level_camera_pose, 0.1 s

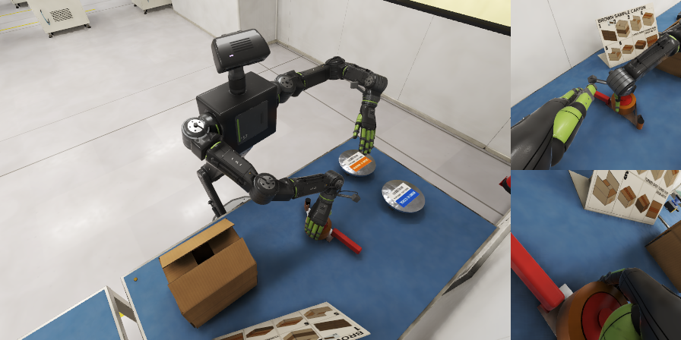R 244 1011 572, 5 100 7, -51 9 -86, 96, tips 16 -12 123, 21 107 123, 4 106 125, -13 103 122, -28 101 104. L 365 742 833, -45 89 1, -16 -9 98, 29, tips 56 -104 74, 27 -144 97, 4 -153 102, -18 -144 98, -39 -120 89. Base. Camera 1851, -2 75 66, 100 3 0
R561753393505600507449509414096t500500500i500500500m500500500r500500500l500500500 L591685458455589501484491598029t500500500i500500500m500500500r500500500l500500500 B500500500

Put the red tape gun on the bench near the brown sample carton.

R561753393505600507449509414091t500533504i499483505m500491501r500495501 L591685458455589502485490598029m500501500l499497496
